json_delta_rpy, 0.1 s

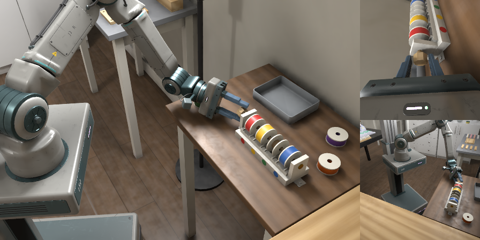R 627 143 837, 84 -52 -18, -30 -16 -94, 38. Camera 438 -685 1591, 0 73 -68, 100 -5 -4

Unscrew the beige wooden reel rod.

{"arm": {"position": {"x": -0.4, "y": -0.2, "z": -0.1}, "rotation": {"roll": -1.4, "pitch": 2.3, "yaw": 0.1}, "grip": 0.00}}
